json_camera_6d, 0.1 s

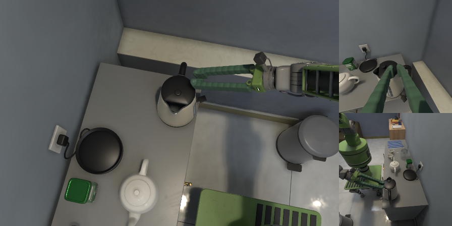R 96 -112 905, -81 -6 58, 28 -92 28, 11. Camera 1900, 1 -29 -96
{"arm": {"position": [0.096, -0.112, 0.905], "rotation": [-0.515, -0.391, -0.763, 0.276, -0.918, 0.284], "gripper": 0.011}}

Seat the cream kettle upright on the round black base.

{"arm": {"position": [0.125, -0.131, 0.935], "rotation": [-0.381, -0.366, -0.849, 0.244, -0.926, 0.289], "gripper": 0.046}}
